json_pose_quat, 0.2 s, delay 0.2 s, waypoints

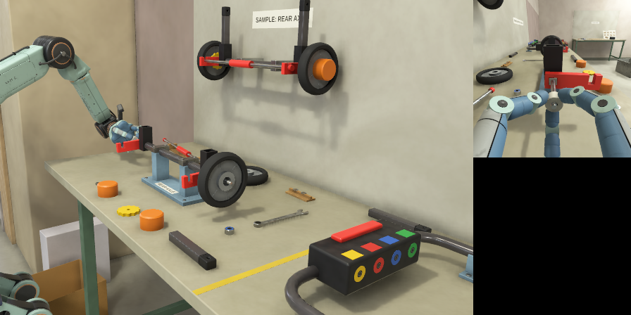R 477 -87 101, -1 -100 -1, -87 1 -50, 14, tips 0 -13 146, 15 8 146, -13 8 146. Base. Camera -109 -1444 422, 58 77 -25, 80 -60 2
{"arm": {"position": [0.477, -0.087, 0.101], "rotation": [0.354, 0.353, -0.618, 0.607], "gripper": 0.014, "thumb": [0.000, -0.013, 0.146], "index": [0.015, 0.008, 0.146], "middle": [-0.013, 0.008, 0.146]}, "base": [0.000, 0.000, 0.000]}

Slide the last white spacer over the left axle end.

{"arm": {"position": [0.477, -0.140, 0.103], "rotation": [0.354, 0.352, -0.618, 0.607], "gripper": 0.000, "thumb": [0.001, 0.001, 0.139], "index": [-0.006, -0.004, 0.132], "middle": [0.007, 0.000, 0.134]}}
